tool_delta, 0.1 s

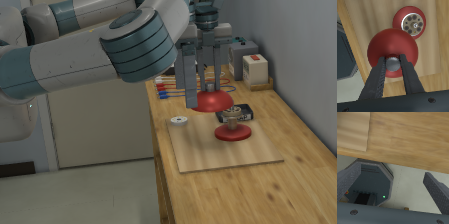R 7 402 1210, 0 100 0, 14 0 -99, 128. L 77 477 1485, 0 100 0, 100 0 3, 29. Camera 1423, -3 35 94, 100 8 0

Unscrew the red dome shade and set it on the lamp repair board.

R500500500500500500500 L472469549501499526471
